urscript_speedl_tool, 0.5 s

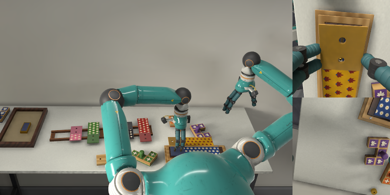R 444 850 1182, -1 100 0, -94 -1 -35, 126, tips 0 -75 146, 12 74 147, -12 74 147. L 164 975 1086, 0 100 -4, -4 4 100, 51, tips 0 35 145, 12 -34 147, -12 -34 146. Base. Camera 1063, 1 57 82, 100 -2 0

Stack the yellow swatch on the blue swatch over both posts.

speedl(in_tool([0.000, 0.000, 0.000, 0.00, 0.00, 0.00]), a=5) # right
rq_move(0) # right
set_thumb([0.000, 0.000, 0.000]) # right
set_index([0.000, 0.000, 0.000]) # right
set_middle([0.000, 0.000, 0.000]) # right
speedl(in_tool([-0.019, -0.002, 0.009, 0.00, 0.00, 0.06]), a=5) # left
rq_move(181) # left
set_thumb([0.000, 0.000, 0.000]) # left
set_index([0.000, 0.000, 0.000]) # left
set_middle([0.000, 0.000, 0.000]) # left
set_base([0.000, 0.000, 0.000])
